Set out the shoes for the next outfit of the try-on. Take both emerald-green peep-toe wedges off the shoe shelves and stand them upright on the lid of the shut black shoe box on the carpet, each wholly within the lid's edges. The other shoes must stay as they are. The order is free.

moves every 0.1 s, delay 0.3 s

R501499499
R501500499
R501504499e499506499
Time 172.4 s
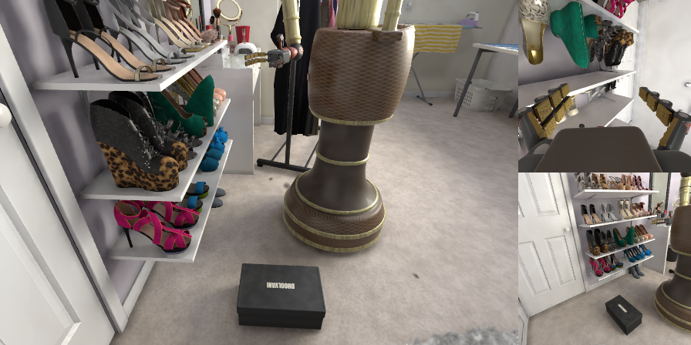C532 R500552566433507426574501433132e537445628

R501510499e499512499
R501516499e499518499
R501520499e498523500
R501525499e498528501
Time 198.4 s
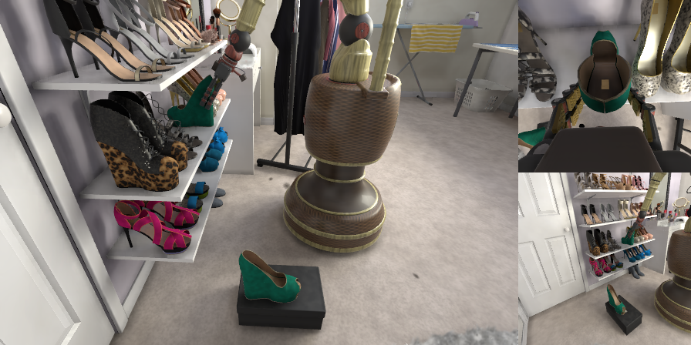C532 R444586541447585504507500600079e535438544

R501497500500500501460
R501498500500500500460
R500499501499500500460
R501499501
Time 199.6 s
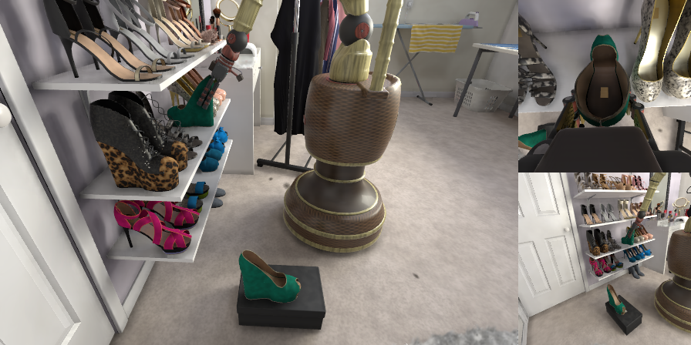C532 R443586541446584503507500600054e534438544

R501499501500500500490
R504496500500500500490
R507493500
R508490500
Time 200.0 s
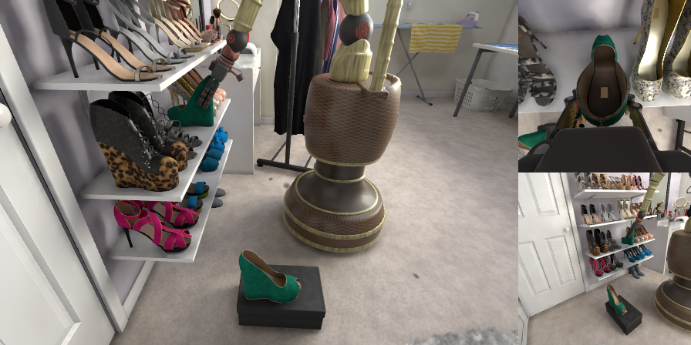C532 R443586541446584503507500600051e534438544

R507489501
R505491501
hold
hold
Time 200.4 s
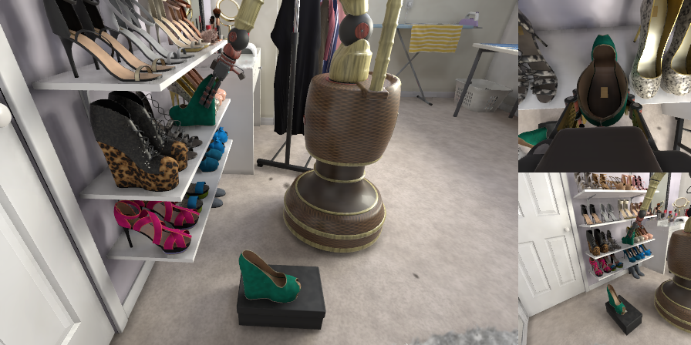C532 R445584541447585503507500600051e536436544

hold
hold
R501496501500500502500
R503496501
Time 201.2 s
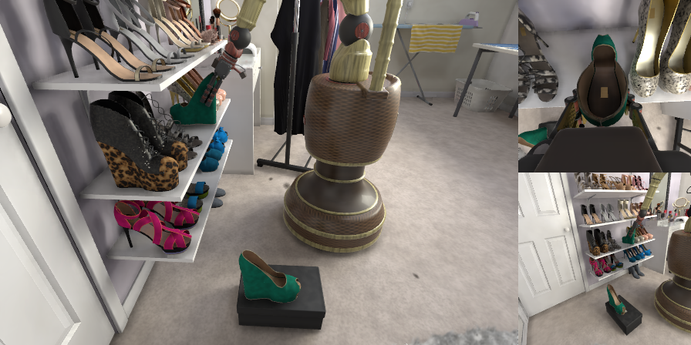C532 R447583541446584503507500600051e539435544

R556495497
R558497497
R559498498
R559497497
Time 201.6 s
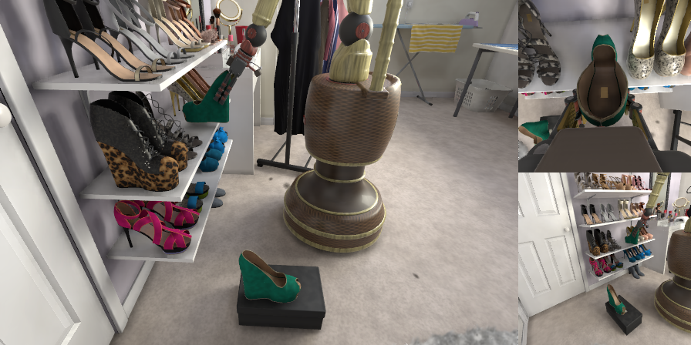C532 R466581539446584503507500600051e552430544

R559497497
R558499494
R555504488
R550511480
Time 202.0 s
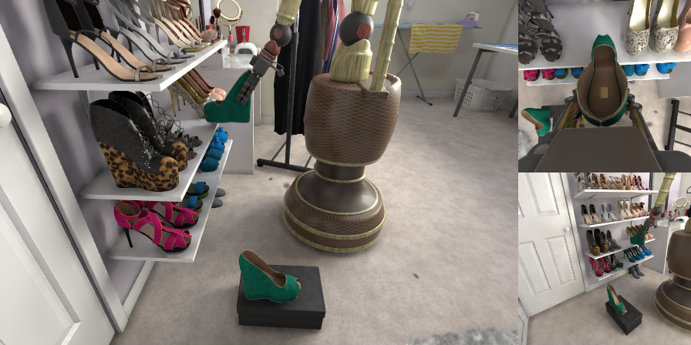C532 R489581538446584503507500600051e567426544

R539519470
R530525462499500500500
R521529456
R516530454
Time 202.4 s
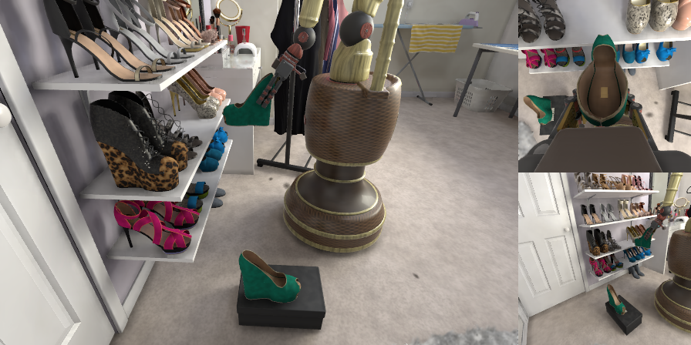C532 R509585530446584504507500600051e572427539

R512531454
R511532454500499501500
R510532454
R509533454
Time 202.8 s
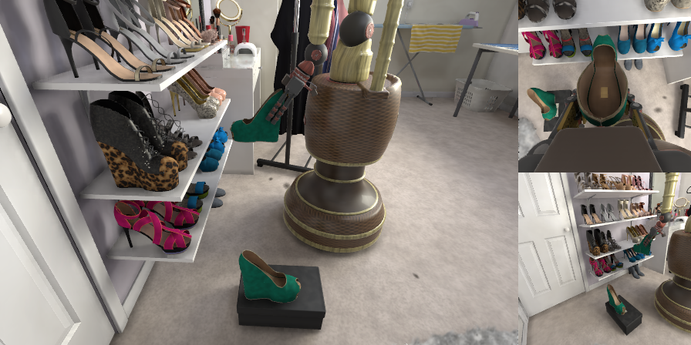C532 R516598512446584504508501600051e565437520

R508533454
R508534455
R508534455
R508535456
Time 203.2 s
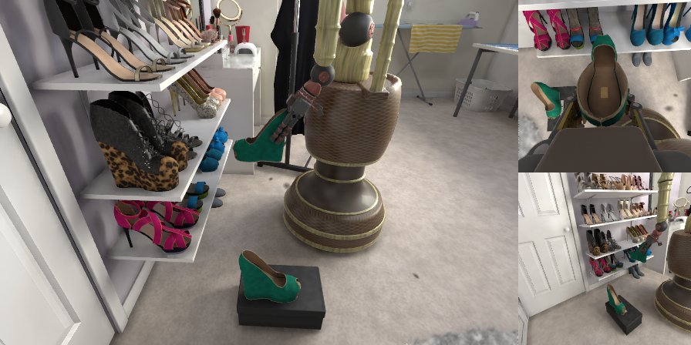C532 R519612493446584504508500600051e563450499

R508535456
R508536456499499501500
R508537457499498501500
R509538459
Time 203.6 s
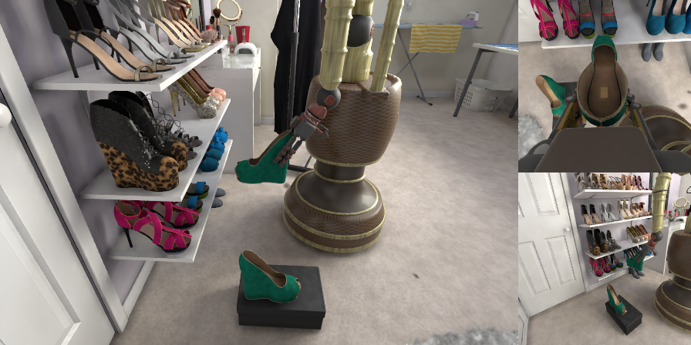C532 R522627476446584504508500600051e564465482

R508538459
R509538459499499500500
R508539460
R508540462
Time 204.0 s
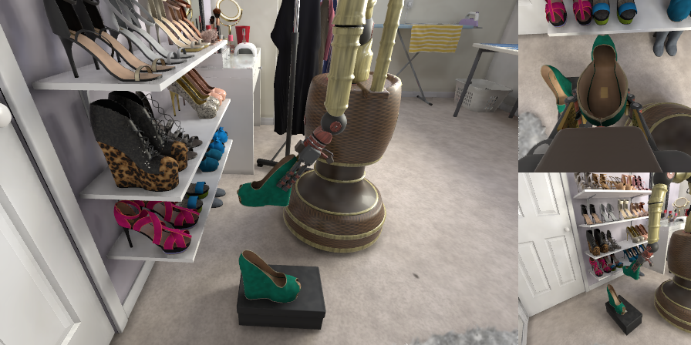C532 R525643459446584503507500600051e568481468

R508542464499498501500
R508544466
R507546469
R506547473
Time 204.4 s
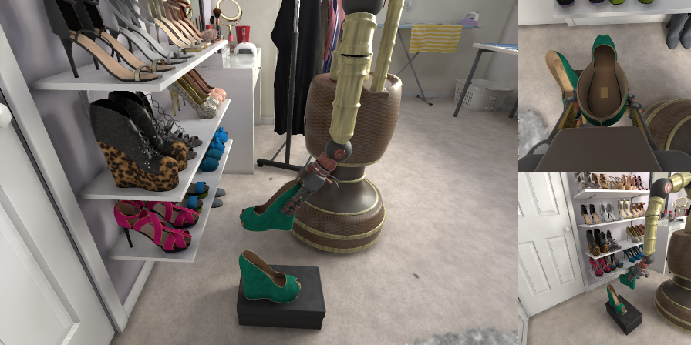C532 R527660443446584503506500600051e571499458

R504547481
R503545488499498501500
R502538494
R501529498
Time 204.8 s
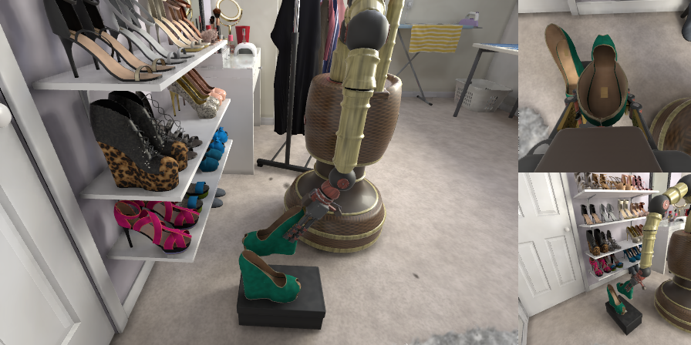C532 R530680432446584502505500600051e574520452

R500514499499500500500
R500504501
hold
hold
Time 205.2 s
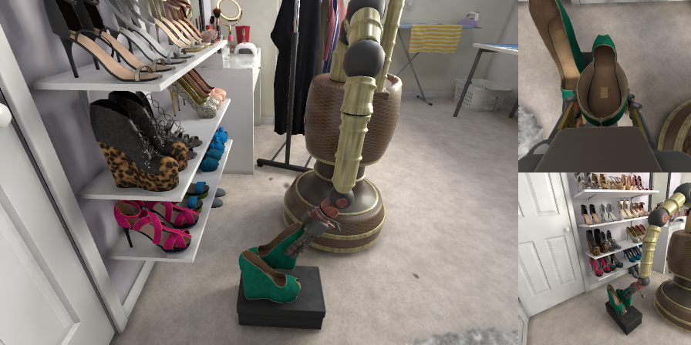C532 R530693430446584501503501600051e574533452

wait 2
R500496501
hold
R499496500
hold
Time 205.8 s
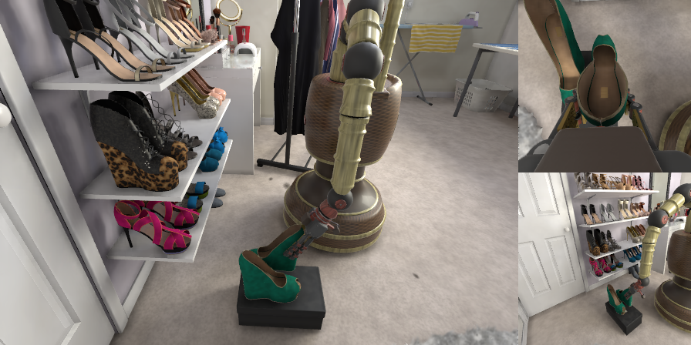C532 R530693430446584501504501600051e574533452

hold
R501497501
R501498500
R502504497
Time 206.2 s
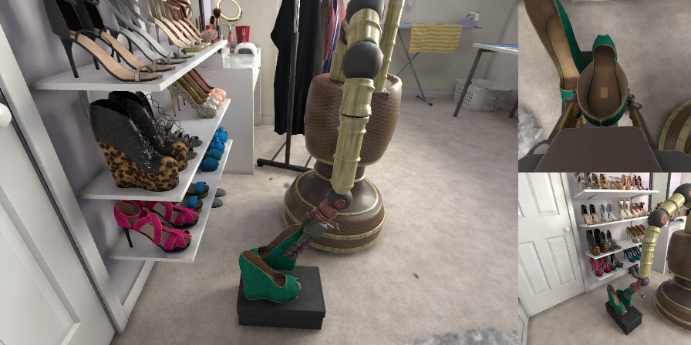C532 R530693430446584501504501600051e573533452

R503511494
R504514494499500501500
R503513495
R502510498
R501508499
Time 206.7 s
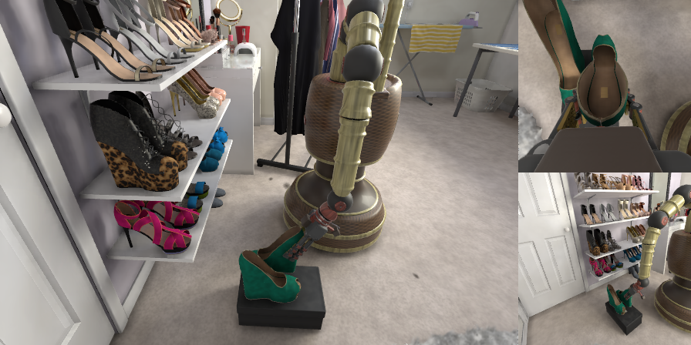C532 R530697429446584501504501600051e575538451

hold
hold
R501499501
hold
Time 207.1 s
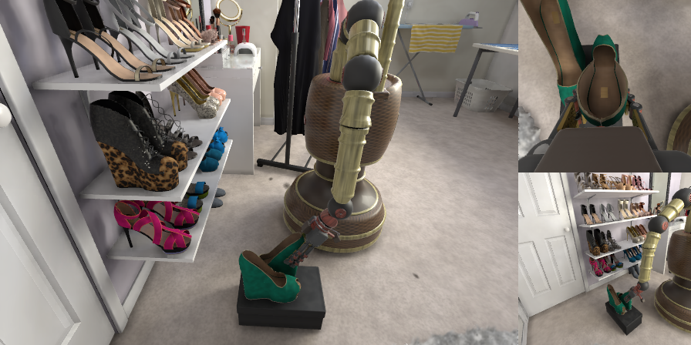C532 R531702427446584501504502600051e575542452

hold
R500501501500500499526
hold
hold
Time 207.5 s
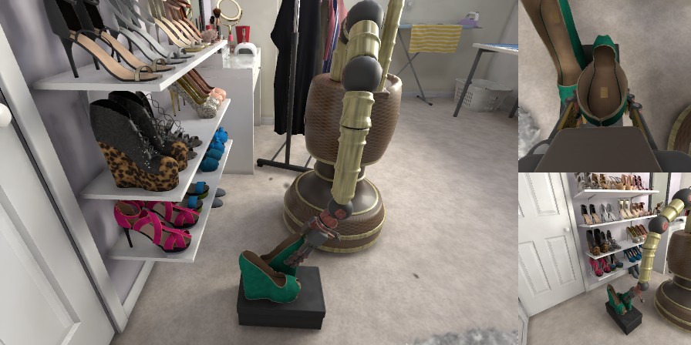C532 R531702427446584501504502600051e575542452

hold
hold
hold
hold
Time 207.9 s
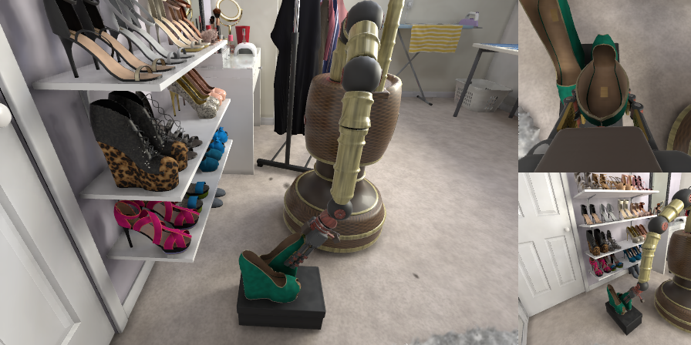C532 R531702427447585501504501600060e575543452

hold
R500491501
R500480500
R500467499
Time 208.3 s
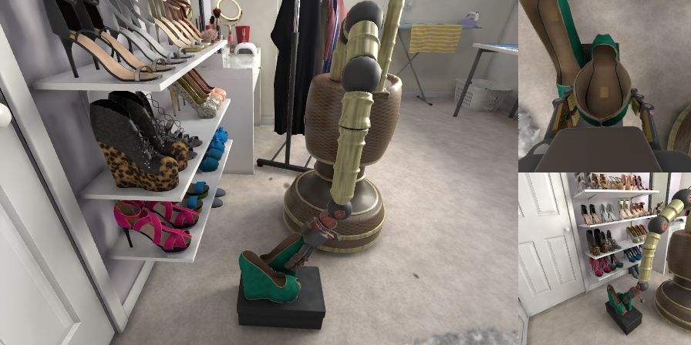C532 R531702427447585501504502600077e575542452

R500458500
R500451500500501501540
R499446501500501501540
R499443500500500500540
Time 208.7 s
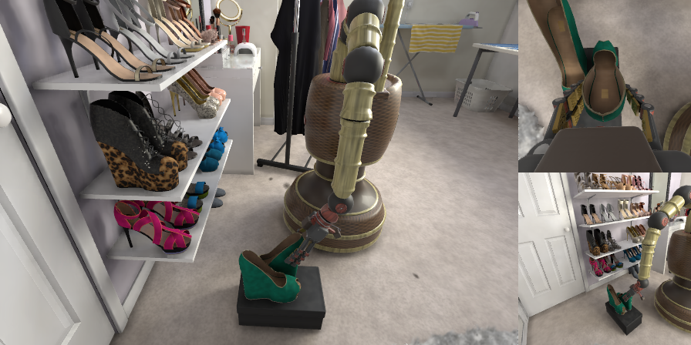C532 R531692427447585500503502600077e574531451

R499442501501500500540
R500443500501501500540
R500445500501501501540e503454509
R500451500501500501540
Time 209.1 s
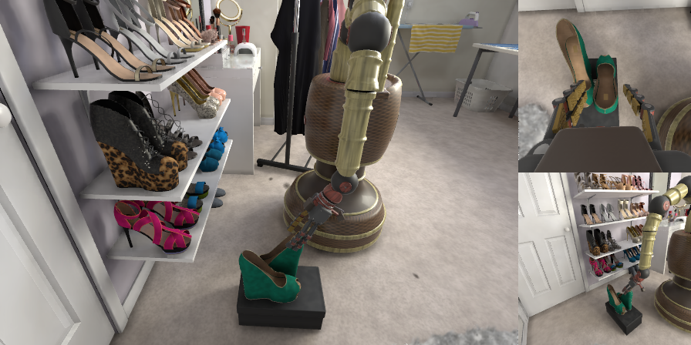C532 R530670427447585499503503600083e574510452

R500460501501500500533
R500474501
R499487501500501500500
R500496501
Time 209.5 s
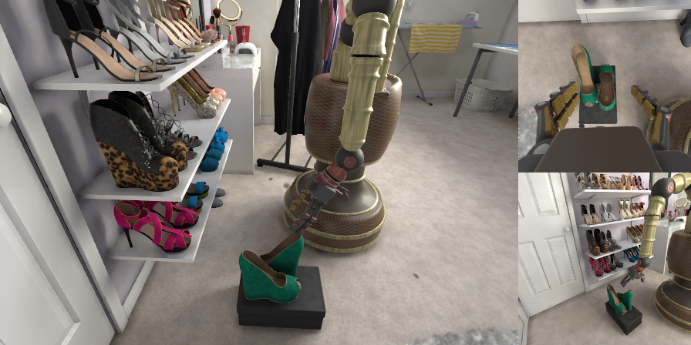C532 R531651427447585500503502600116e575492456

hold
hold
hold
hold
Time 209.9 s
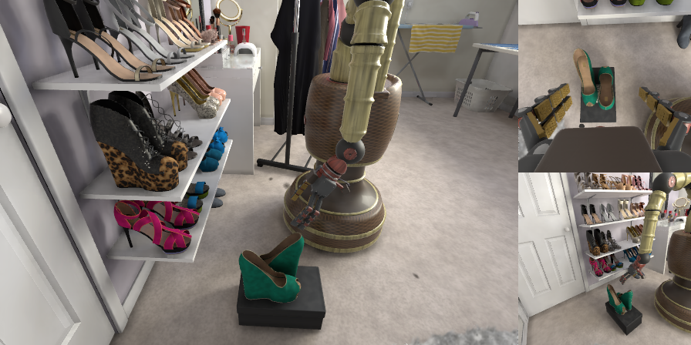C532 R530649427447585500504502600132e575490456

hold
hold
hold
hold
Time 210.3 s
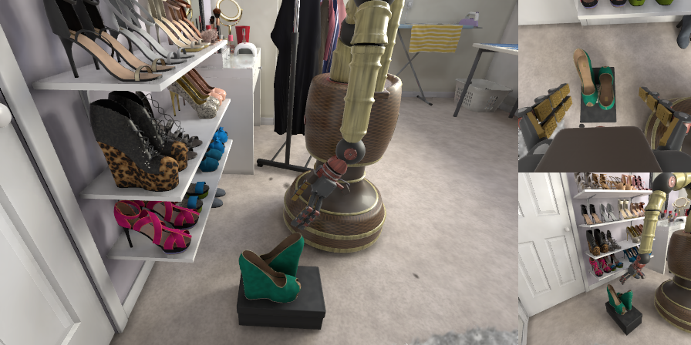C532 R530649427447585500504502600132e575490456

hold
hold
hold
hold
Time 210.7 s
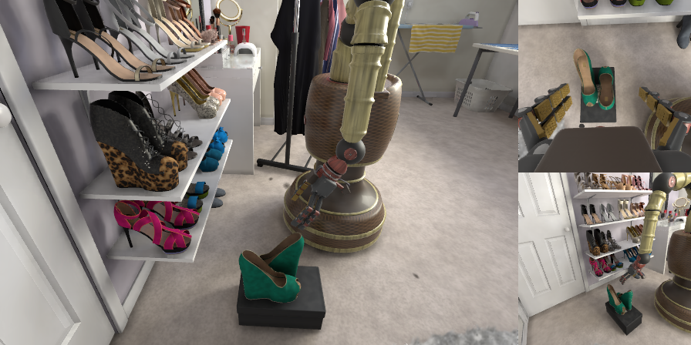C532 R530649427447585500504502600132e575490456

done
